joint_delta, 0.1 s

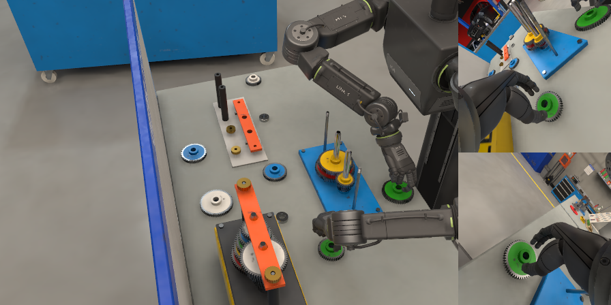R joints 88 -8 -110 115 60 -40 32, 198 196 47, 0 0 -100, -25 97 0, 40, tips 13 13 104, 20 65 105, 5 65 106, -8 34 55, -18 33 50. L joints 67 74 -81 95 120 -68 -81, 439 327 49, 0 0 -100, 0 100 0, 40, tips 13 -13 104, 20 -65 105, 6 -66 105, -8 -34 56, -18 -33 50. Torso joints 712. Base. Camera 756 980 1047, -10 -71 -70, -97 21 -8

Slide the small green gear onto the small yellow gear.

R453508494484477488475499t499501500r500500500l500500500 L499500500499500501499501t500500500i500500500m500500500r500500500l501500499
